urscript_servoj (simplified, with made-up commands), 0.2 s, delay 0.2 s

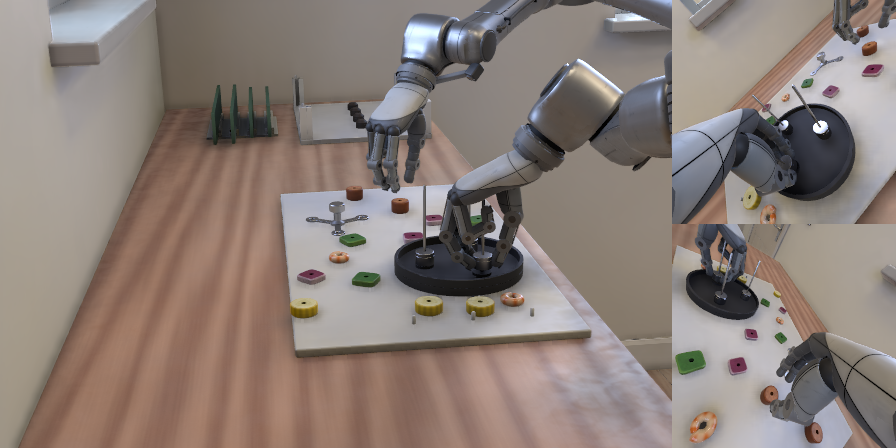R joints 82 85 -88 117 93 -37 4, 623 -309 66, 1 0 -100, 70 71 0, 35, tips 14 25 134, 26 76 135, 7 76 135, -11 43 71. L joints 89 45 -91 129 46 -74 98, 563 -1 48, 0 0 -100, -97 26 0, 16, tips 16 -33 134, 26 -64 136, 6 -66 136, -11 -46 60. Torso joints 623. Base. Camera 824 1085 473, -7 -94 -32, -100 8 -3
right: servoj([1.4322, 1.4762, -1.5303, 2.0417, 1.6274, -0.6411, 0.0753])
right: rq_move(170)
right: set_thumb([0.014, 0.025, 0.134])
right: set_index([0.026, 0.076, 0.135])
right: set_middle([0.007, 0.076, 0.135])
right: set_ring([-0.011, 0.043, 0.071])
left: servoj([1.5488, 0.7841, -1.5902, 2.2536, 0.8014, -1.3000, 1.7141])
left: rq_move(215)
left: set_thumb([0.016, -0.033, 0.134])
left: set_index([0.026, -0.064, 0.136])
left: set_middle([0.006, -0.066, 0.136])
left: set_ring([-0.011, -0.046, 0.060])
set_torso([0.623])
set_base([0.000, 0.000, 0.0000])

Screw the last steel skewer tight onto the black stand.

right: rq_move(169)
right: set_index([0.026, 0.075, 0.135])
left: servoj([1.5407, 0.7791, -1.5937, 2.2495, 0.7901, -1.2996, 1.7164])
left: rq_move(251)
left: set_thumb([0.015, -0.049, 0.129])
left: set_index([0.024, -0.056, 0.133])
left: set_middle([0.006, -0.059, 0.132])
set_base([0.000, 0.000, 0.0002])
